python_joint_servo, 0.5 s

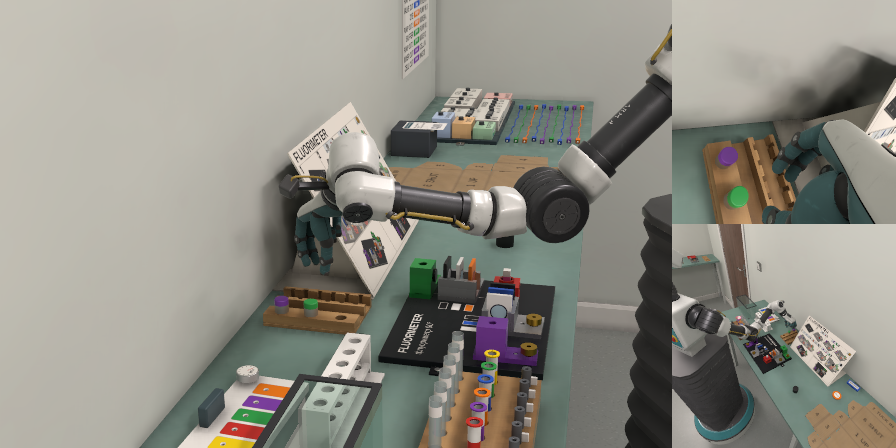R joints 38 6 65 -30 -91 69, 570 -382 100, 0 0 -100, 24 -97 0, 31, tips 14 24 124, 24 70 125, 6 70 125, -10 40 66, -21 39 59. Torso joints 428. Base. Camera 871 993 670, -22 -91 -34, -97 24 -3
arm.servo_j([0.672, 0.105, 1.140, -0.532, -1.591, 1.196])
arm.gripper.move(0.031)
arm.move_thumb(0.014, 0.024, 0.124)
arm.move_index(0.024, 0.070, 0.125)
arm.move_middle(0.006, 0.070, 0.125)
arm.move_ring(-0.010, 0.040, 0.066)
arm.move_little(-0.021, 0.039, 0.059)
torso.move(0.428)
base.move(0.000, 0.000, 0.000)

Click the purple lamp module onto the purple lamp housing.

arm.servo_j([0.792, 0.148, 0.903, -0.438, -1.335, 1.021])
arm.move_thumb(0.015, 0.024, 0.124)
arm.move_ring(-0.010, 0.040, 0.067)
arm.move_little(-0.022, 0.040, 0.058)
